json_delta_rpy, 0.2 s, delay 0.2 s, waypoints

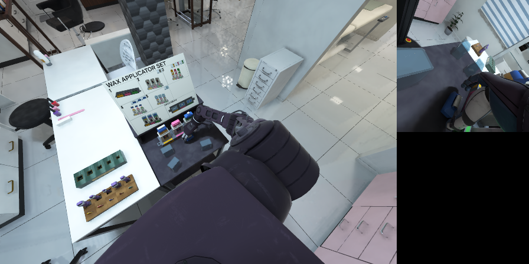R 414 -277 41, 14 0 -99, 6 100 0, 68, tips 12 -1 105, 19 79 106, 6 80 106, -8 34 55, -18 33 50. Base. Head -44 61. Camera 97 -49 784, 35 -33 -87, -69 -72 0

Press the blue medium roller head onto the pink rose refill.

{"arm": {"position": {"x": 0.7, "y": -0.3, "z": -28.4}, "rotation": {"roll": -0.2, "pitch": -0.1, "yaw": 0.0}, "grip": 0.70, "thumb": {"thumb_x": 0.0, "thumb_y": 5.7, "thumb_z": 0.0}, "index": {"index_x": 0.3, "index_y": -6.0, "index_z": 0.0}, "middle": {"middle_x": 0.0, "middle_y": -7.1, "middle_z": 0.0}, "ring": {"ring_x": -0.1, "ring_y": 0.3, "ring_z": -0.5}, "little": {"little_x": 0.4, "little_y": 0.4, "little_z": -1.0}}, "base": {"forward": -0.1, "left": -0.2, "turn_left": 0.0}}
